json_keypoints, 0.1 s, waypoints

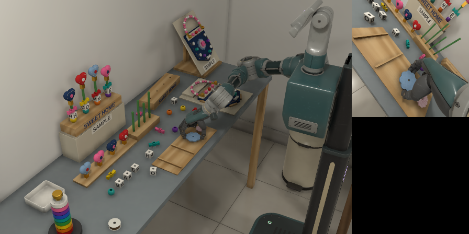R 466 104 22, 0 0 -100, 95 31 0, 59, tips 15 10 124, 23 84 125, 6 84 125, -10 40 66, -21 39 60. Base. Camera -147 1460 1155, 38 -73 -57, -89 -46 0
{"arm": {"points": [466.0, 104.1, 141.7, 428.9, 91.8, 21.5, 504.0, 116.5, 21.8], "thumb": [15.5, 9.9, 124.3], "index": [23.4, 83.8, 125.3], "middle": [6.1, 84.1, 125.2], "ring": [-9.8, 40.1, 65.7], "little": [-20.8, 39.3, 59.7]}, "base": [0.0, 0.0, 0.000]}

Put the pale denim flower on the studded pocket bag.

{"arm": {"points": [466.1, 104.1, 142.5, 437.3, 94.5, 22.5, 495.4, 112.7, 22.6], "thumb": [15.5, 17.9, 124.4], "index": [23.5, 79.2, 125.3], "middle": [6.1, 80.0, 125.2], "ring": [-9.8, 40.1, 62.7], "little": [-20.8, 39.3, 57.6]}, "base": [-0.1, 0.0, 0.000]}
